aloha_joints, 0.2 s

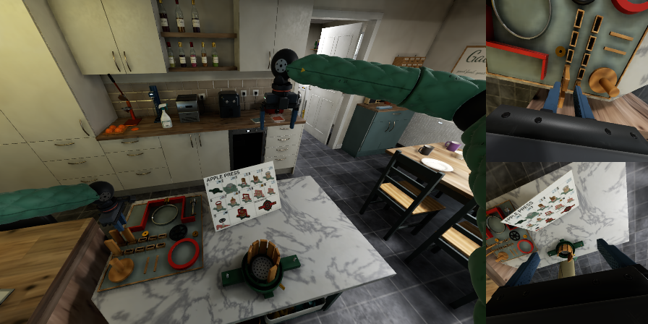R joints 108 46 -92 103 -76 97 -122, 760 -204 572, 0 0 -100, 0 -100 0, 110. L joints 97 69 -125 107 84 -62 -44, 674 492 155, 0 0 -100, -99 -12 0, 26. Torso joints 905. Base. Camera 153 -5 823, 82 -9 -56, -10 -99 0
[1.698, 1.205, -2.174, 1.865, 1.461, -1.084, -0.775, 0.23, 1.877, 0.806, -1.612, 1.805, -1.328, 1.693, -2.131, 1.00, 0.905, 0.000, 0.000, 0.000]

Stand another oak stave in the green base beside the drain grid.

[1.697, 1.204, -2.174, 1.855, 1.465, -1.086, -0.787, 0.23, 1.878, 0.807, -1.611, 1.804, -1.327, 1.694, -2.132, 1.00, 0.905, 0.000, 0.000, 0.000]
